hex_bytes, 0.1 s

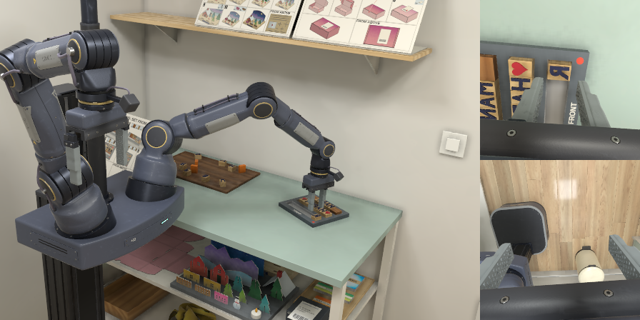R -248 392 943, 0 100 0, -51 0 -86, 110. L 310 828 1725, 0 100 0, -83 0 -55, 38. Base. Camera 892, 2 36 93, 100 -5 0

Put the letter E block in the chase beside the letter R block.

8008008008008008000006E18597D87FF8027B0A7B800800800
